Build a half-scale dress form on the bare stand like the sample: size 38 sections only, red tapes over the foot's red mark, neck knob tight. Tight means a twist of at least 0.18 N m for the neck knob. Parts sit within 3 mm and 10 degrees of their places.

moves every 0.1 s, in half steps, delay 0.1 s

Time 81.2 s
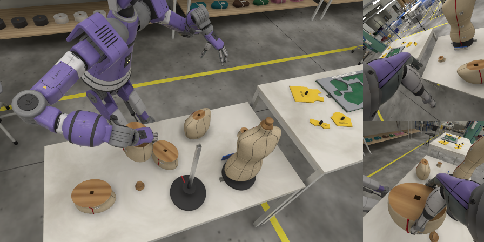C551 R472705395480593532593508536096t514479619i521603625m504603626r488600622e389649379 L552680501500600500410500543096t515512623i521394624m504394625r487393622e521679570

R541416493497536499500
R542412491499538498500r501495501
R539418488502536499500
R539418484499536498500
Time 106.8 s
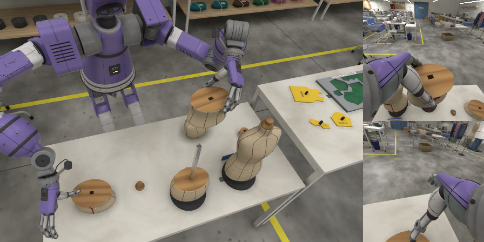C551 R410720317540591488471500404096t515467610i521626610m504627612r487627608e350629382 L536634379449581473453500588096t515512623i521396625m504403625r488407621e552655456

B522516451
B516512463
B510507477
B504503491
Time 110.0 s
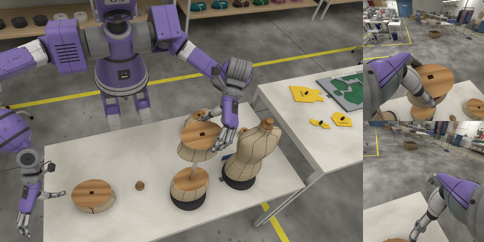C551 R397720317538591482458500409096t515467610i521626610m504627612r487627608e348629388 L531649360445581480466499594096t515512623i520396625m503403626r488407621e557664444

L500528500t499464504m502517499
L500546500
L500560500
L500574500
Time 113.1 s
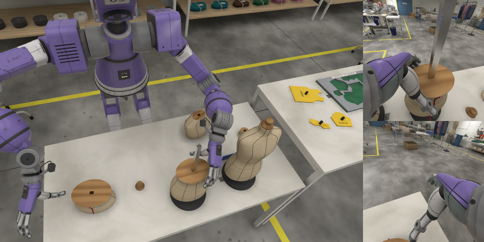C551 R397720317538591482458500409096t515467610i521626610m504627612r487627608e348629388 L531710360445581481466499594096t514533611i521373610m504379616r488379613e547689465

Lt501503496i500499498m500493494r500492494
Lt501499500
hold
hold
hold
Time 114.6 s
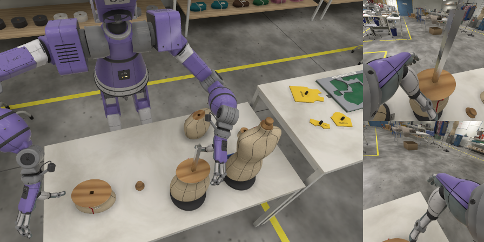C551 R397720317538591482458500409096t515467610i521626610m504627612r487627608e348629388 L537700362445581479466500594096t515534608i521372608m504372610r488372607e552684468

L505490592498486499500
L493512599497484501500
L486528601499484502500e476506618
L487534599500484500500e458510615
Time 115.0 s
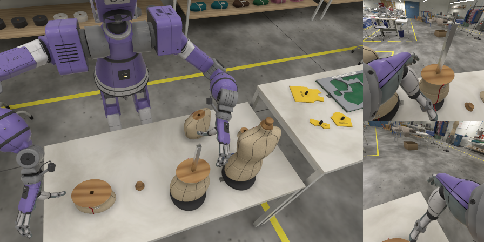C551 R397720317538591482458500409096t515467610i521626610m504627612r487627608e348629389 L538699381448580472455502589096t515534608i521372608m504372610r488372607e551684492

L492536602499484502500e444508614
L500536601499486502500e433504613
L509540602501486503500
L516538600501486503500
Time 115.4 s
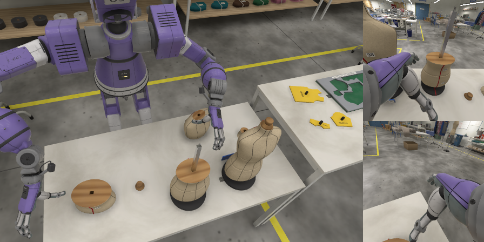C551 R397720317538591482458500409096t515467610i521626610m504627612r487627608e348629388 L537706402450580465445503584096t515534608i521372608m504372610r488372607e537685516

L522538600501486504500
L528536600501488504500
L531534599501490504500
L533534597501490504500
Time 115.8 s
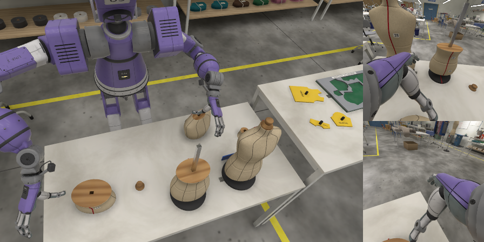C551 R397720317538591482458500409096t515467610i521626610m504627612r487627608e348629388 L542714423452578461438501578096t515534608i521372608m504372610r488372607e522678533

L533534597499490504500
L529532596499492504500e439478537
L527534597499492504500
L524536592497494503500
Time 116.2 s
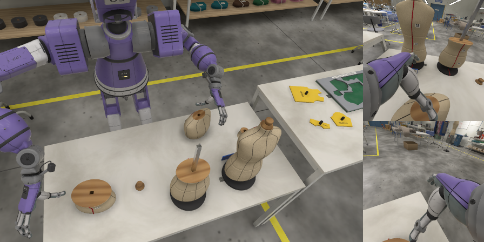C551 R397720317538591482458500409096t515467610i521626610m504627612r487627608e348629388 L549721444453576456432500574096t515534608i521372608m504372610r488372607e509673542

L519540582497494503500
L510542564497496503500
L500544544499496502500
L491540516
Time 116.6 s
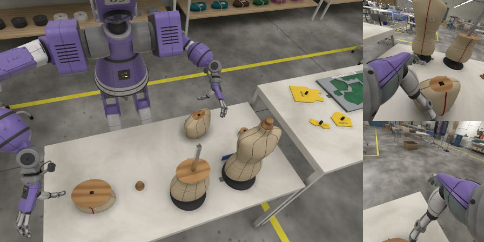C551 R397720317538591482458500409096t515467610i521626610m504627612r487627608e348629388 L552729461453574452429500571096t515534608i521372608m504372610r488372607e500675542

L489532501500498500500
hold
hold
L500500500
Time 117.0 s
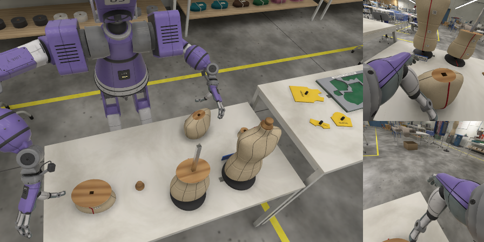C551 R397720317538591482458500409096t515467610i521626610m504627612r487627608e348629388 L550734461453574451428501570096t515534608i521372608m504372610r488372607e498677541

hold
L495506496t500495505i500504504m500505504r500505504
L487518487
L481528481i500504504
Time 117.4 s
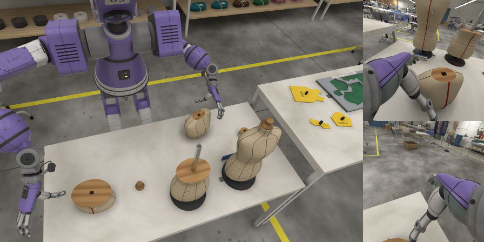C551 R397720317538591482458500409096t515467610i521626610m504627612r487627608e348629388 L549736460453574452428500570096t515531612i521375611m504376613r488375609e498678541

L478532478t500499501i500501501m501500500
L479530480502500501500t500493504i500504502m500501501
L482528484t500499500i500501501m500499500
L487522487t500497501i500505503m500502501
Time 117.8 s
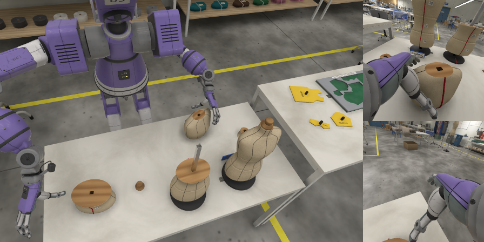C551 R397720317538591482458500409096t515467610i521626610m504627612r487627608e348629388 L545743456453574452428500570096t515526615i521378614m504377614r488377611e497681538

L489516488t500503498i500499500m500500501
L492510491
hold
hold
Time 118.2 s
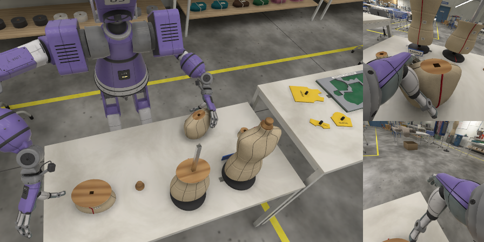C551 R397720317538591482458500409096t515467610i521626610m504627612r487627608e348629388 L543745454453574452428500570096t515529613i521378614m504377615r488377611e496683537

hold
Lt500495503i500506504m500506504r500504504
hold
Li500506504m500506504r500505504
Li500505504m500506504r500507504
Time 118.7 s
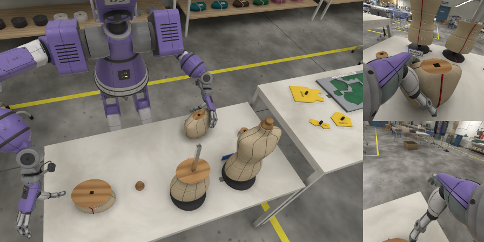C551 R397720317538591482458500409096t515467610i521626610m504627612r487627608e348629388 L543745454453574452428500570096t515525616i521383618m504382619r488380614e496683537

Lt500499501i500505503m500506503r500507504
Lt500499501i500506504m500506503
Lt500497502i501508504m500506503r500505503
Lt500496503r500505503
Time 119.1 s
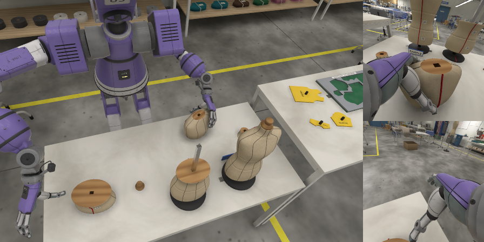C551 R397720317538591482458500409096t515467610i521626610m504627612r487627608e348629388 L543745454453574452428500570096t515522618i521391623m504390623r488388619e496683537

Lt500495502i500507503m500504502r500505503
Lt500496502m500505502r500505502
Lt500493503i500499500m500505501r500505501
Lt500496503m500499500r500505500
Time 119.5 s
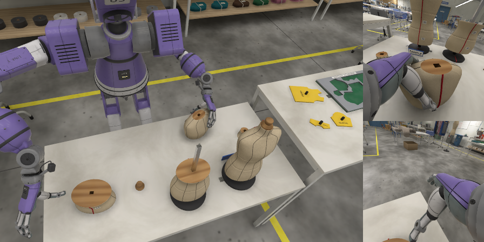C551 R397720317538591482458500409096t515467610i521626610m504627612r487627608e348629388 L543745454453574452428500570096t515517620i521394624m504394625r488394621e496683537

Lt500496502r500505500
Lt500495501i500504501m500503501r500502500
Lt500482503i499512503m500509501r500504501
Lt501469504i499519505m500513502r500506502
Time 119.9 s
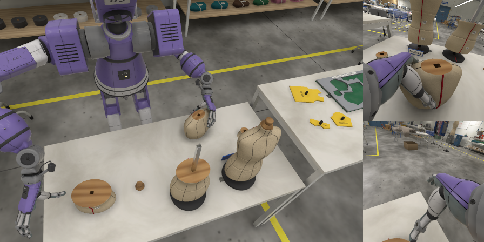C551 R397720317538591482458500409096t515467610i521626610m504627612r487627608e348629388 L543745454453574452428500570096t515514622i521395624m504394625r488396621e496683537

Lt501464503i499519504m500512501r500507502
Lt500463504i499519504m500512501r500506501
Lr500505501
hold
Lt500463503
L498492499
L498470499
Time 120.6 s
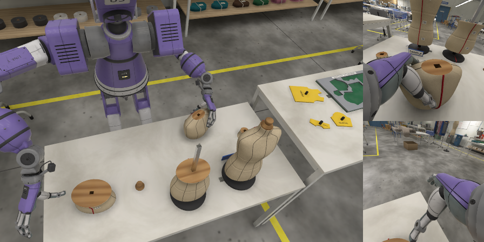C551 R397720317538591482458500409096t515467610i521626610m504627612r487627608e348629388 L543745454453574452429499570096t516513623i521397625m504395625r487397622e496682538

L501442496
L503416490497502501500
L504404480497506501500
L504400468497510501500
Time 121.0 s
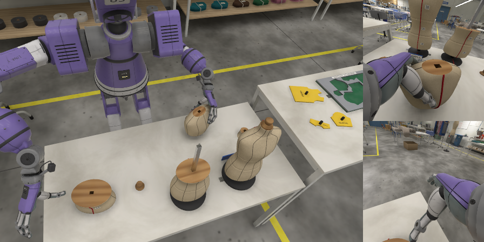C551 R397719317538591482458500409096t515467610i521626610m504627612r487627608e348629388 L544731453452574453429500571096t516512623i521396625m503395625r487397622e499675542

L506402458499512504500t499465503i500520504m501513501r501506501
L507404447499512504500
L505408439497512501500
L505410434497512501500
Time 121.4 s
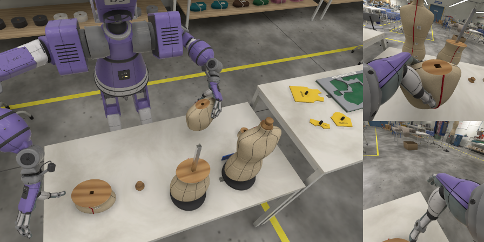C551 R397720317538591482458500409096t515467610i521626610m504627612r487627608e348629388 L545710443448573457436499577096t515512623i521396625m504395625r487396622e513669543

L505410434497514503500
L504414436497514501500
L503412434497512501500
L498412434498510499500
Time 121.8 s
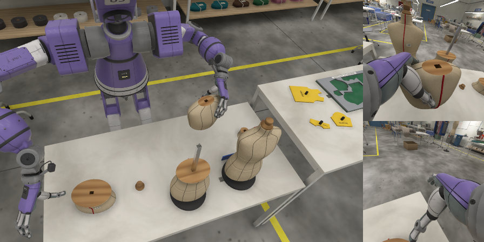C551 R397720317538591482458500409096t515467610i521626610m504627612r487627608e348629388 L545691429443573462444499583096t514512623i521396625m504395625r487396621e533665535

L495412437498510499500e581466451
L493410439498510499500e579460446
L492408436499508497500e578454437
L491414438499508497500e569450436
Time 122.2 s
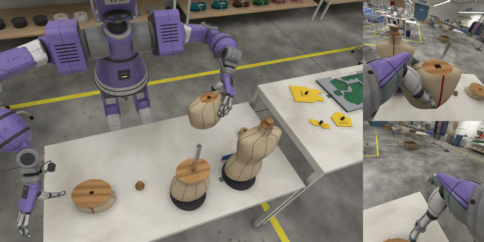C551 R397720317538591482458500409096t515467610i521626610m504627612r487627608e348629388 L544672416441573466450500587096t514512623i521396625m504395625r487396621e550657523

L488410433499508497500
L486416432499508497500
L484418427499506497500
L483424425499506497500
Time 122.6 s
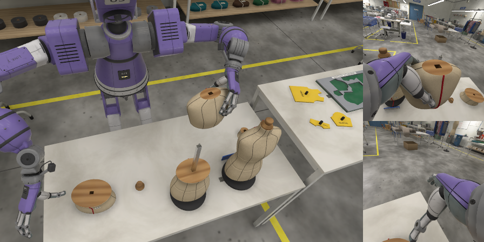C551 R397720317538591482458500409096t515467610i521626610m504627612r487627608e348629388 L541654401440574470456501590096t514512623i521396625m504394625r487396621e564643507

L480430420498506499500
L479438415500506500500
L479446411500506500500
L480454407499506502500
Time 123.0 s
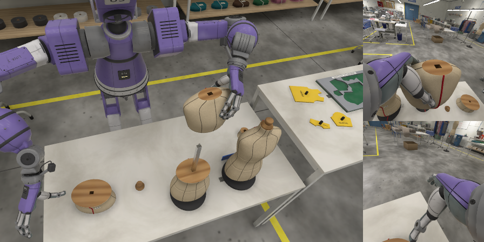C551 R397720317538591482458499409096t515467610i521626610m504627612r487627608e348629388 L537640384440575473460501592096t514512623i521396625m504394625r487396621e569626488

L481464412499506502500
L483476423499504502500
L486490434499504502500e493474439
L491506451e495492456
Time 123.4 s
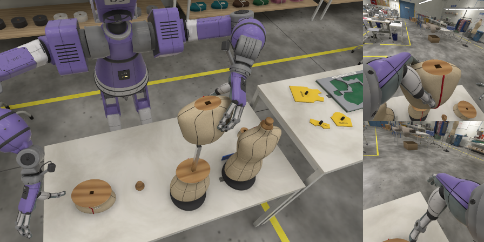C551 R397720317538591482458500409096t515467610i521626610m504627612r487627608e348629388 L533633366438574476465500593096t514512623i521396625m504394625r487396621e568615471

L497512472
L499506489
hold
hold
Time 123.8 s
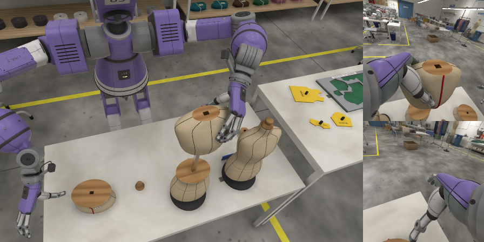C551 R397720317538591482458500409096t515467610i521626610m504627612r487627608e348629388 L532635360437574477465500594096t514512623i521396625m504394625r487396621e568615467

hold
hold
L502508501498502506500
L504518499499504510500t501465503i499519504m501514501r501507501
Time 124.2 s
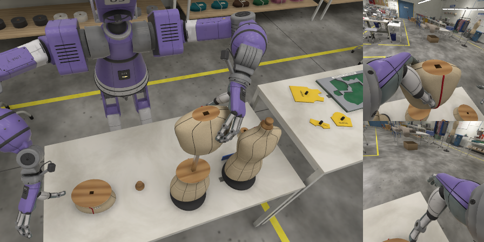C551 R397720317538591482458500409096t515467610i521626610m504627612r487627608e348629388 L532636360436573477466500594096t514512623i521396625m504394625r487396621e568615468

L504522499
L502520501
L500518500
L500518500
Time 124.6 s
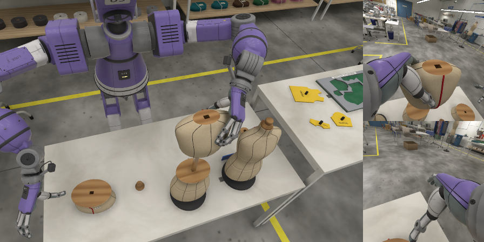C551 R397720317538591482458500409096t515467610i521626610m504627612r487627608e348629388 L532640360434571477467499594096t514512623i521396625m504395625r487396621e568617468

L500516500
L500514500
L500510500
L499508502
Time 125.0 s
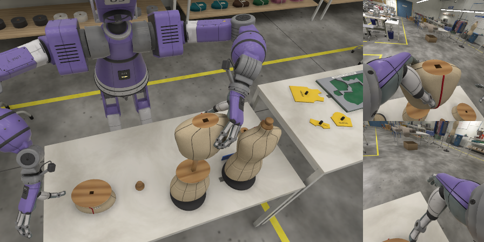C551 R397720317538591482458500409096t515467610i521626610m504627612r487627608e348629388 L532644360434571477467499594096t514512623i521396625m504395625r487396621e569618468

L501508503
L502508501
L500508500
L500508500
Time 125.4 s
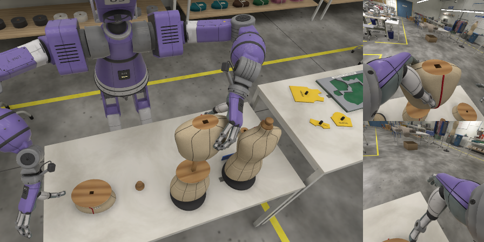C551 R397720317538591482458500409096t515467610i521626610m504627612r487627608e348629388 L532646360434571477467499594096t515512623i521396625m504395625r487396621e569619468

hold
hold
hold
L500512500
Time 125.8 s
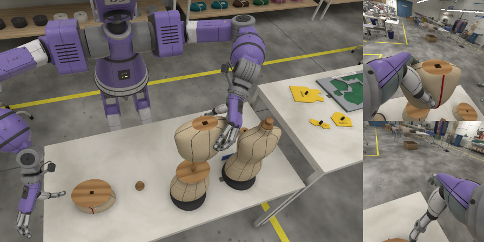C551 R397720317538591482458500409096t515467610i521626610m504627612r487627608e348629388 L532646360434571477467499594096t515512623i521396625m504395625r487396621e569619468

L500526500
L500544500
L500558500
L502572501
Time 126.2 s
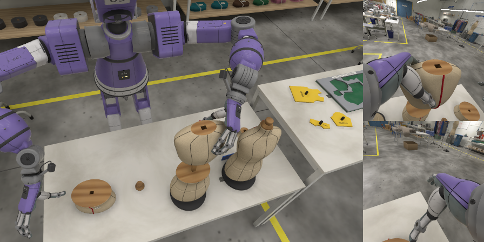C551 R397720317538591482458500409096t515467610i521626610m504627612r487627608e348629388 L532655360434571477467499594096t515512623i521396625m504395625r487396621e569621468

L501578503
L499580502
L500580500i499518504r501508502
L500572500e500512487
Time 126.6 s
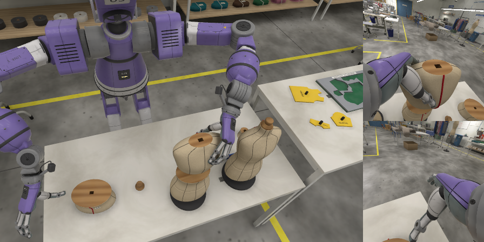C551 R397720317538591482458500409096t515467610i521626610m504627612r487627608e348629388 L532675360434571478467499594096t515512623i521396625m504395625r487397622e570626467

L500562500e499506485
L502552501e499506489
L502540501t499465503r501507501e499510489
L500528500e499506491
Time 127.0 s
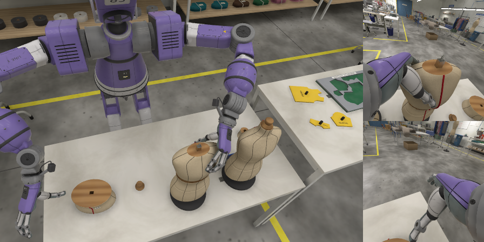C551 R397720317538591482458500409096t515467610i521626610m504627612r487627608e348629388 L532685360434571477467499594096t515512623i521396625m504395625r487397622e570628464

L500520500e499504496
Le499502496
hold
hold
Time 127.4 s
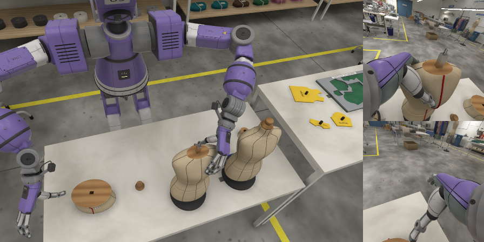C551 R397720317538591482458500409096t515467610i521626610m504627612r487627608e348629388 L532687360434571477467499594096t515512623i521397625m504395625r488397622e569628463

hold
L500500500
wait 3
Lt500470503i499515503m500512501r501506501
L500502500t500488503i499506502m500505501r500502501
L501502503t500501500i500499500m500499500r500499500
Lt500501500
Lt500501500i500498499m500498499r500498500
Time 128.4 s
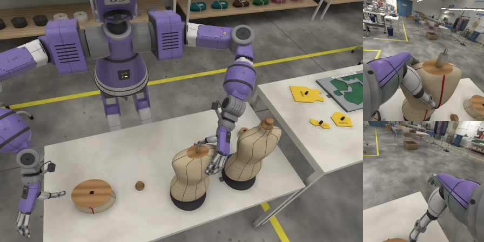C551 R397720317538591482458500409096t515467610i521626610m504627612r487627608e348629388 L532687360434571477467499594096t515515622i522395625m504393625r488396622e569628463

L499502502t499501500i500498499m500498499r500497500
Lt499503498i500495497m500495497r500495499
Lt499509495i499489494m500490494r500491495
Lt499514491i499481487m500490493r500490494
Lt502518487i499477480m500484488r500488492
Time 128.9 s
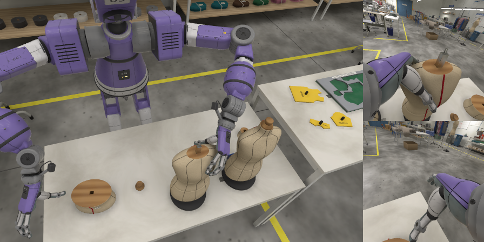C551 R397720317538591482458500409096t515467610i521626610m504627612r487627608e348629388 L532687361434571477467499594096t515524617i521386621m504384620r488387618e569628463

Lt503511492i500486489m500489492
Lt500504497i500495496m500493495r500492494
Lt500499500i500502502r500494495
Lt498498501i500503502
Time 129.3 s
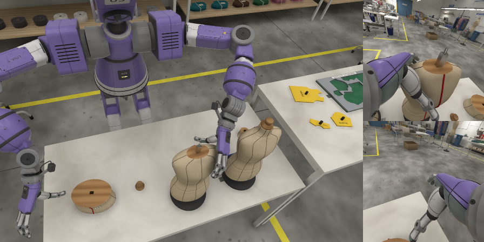C551 R397720317538591482458500409096t515467610i521626610m504627612r487627608e348629388 L532687360434571477467499594096t516534610i521373610m504374612r487376610e569628463

hold
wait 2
L502500501
L502498501
L502498501
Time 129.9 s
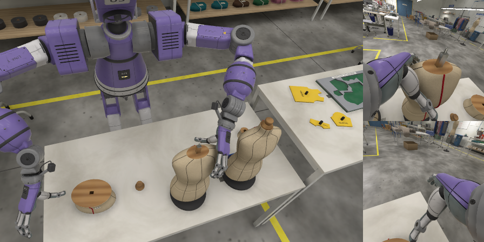C551 R397720317538591482458500409096t515467610i521626610m504627612r487627608e348629388 L532687360434571477467499594096t515532611i521375611m504374612r487374608e569628464

L502496501
L510488503e501496504
L520476504e501490515
L536458512
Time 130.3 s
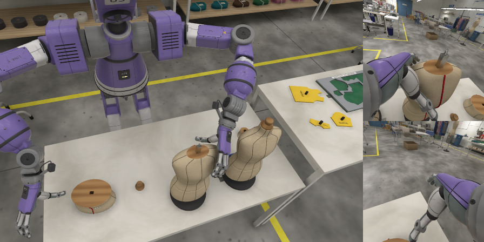C551 R397720317538591482458500409096t515467610i521626610m504627612r487627608e348629388 L534686361434571477467499594096t515532611i521375611m504374612r487374608e570627465

L553440519
L558438540504490493500
L551438561511480487500
L542448577514476483500
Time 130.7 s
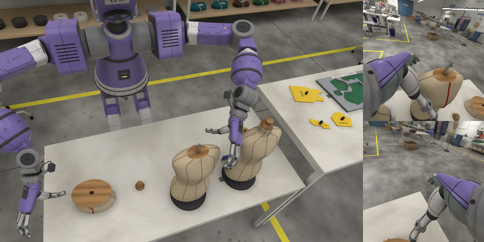C551 R398720317538591482458500409096t515467610i521626610m504627612r487627608e348629388 L545673367437574476462498592096t515532611i521375611m504374612r487374608e570625478

L538464582516474484500
L538478584518470485500
L534490583519470487500
L536502583518468489500
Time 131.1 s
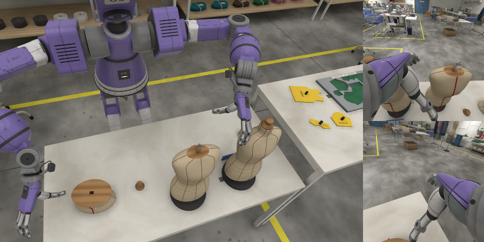C551 R397720317538591482458500409096t515467610i521626610m504627612r487627608e348629388 L554667385451583473443493582096t515532611i521375611m504374612r487374608e568635495

L536514581516466490500
L538528578513466492500
L538538576512464496500e472552552
L540548572509464497500
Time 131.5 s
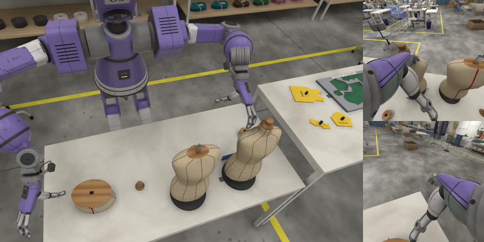C551 R397720317538591482458500409096t515467610i521626610m504627612r487627608e348629388 L562671402464588471424490564096t515532611i521375611m504374612r487374608e563648507

L538552565508464496500
L536554558507464498500
L535556554507462498500
L536558550505462497500
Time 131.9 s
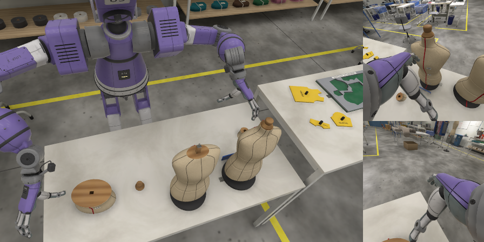C551 R397720317538591482458500409096t515467610i521626610m504627612r487627608e348629388 L571682416473590467409488540096t515532611i521375611m504374612r487374608e556657516

L534558545505464497500
L532558542506464496500
L532556538506462496500e487506513
L531554535507462498500e496500507
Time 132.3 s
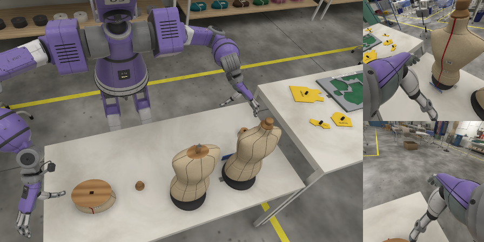C551 R397720317538591482458500409096t515467610i521626610m504627612r487627608e348629388 L578694425485592464401490513096t515532611i521375611m504374612r487374608e551661520

L528550530507464498500
L529548528507462498500
L527546526508462496500
L525546525509464499500
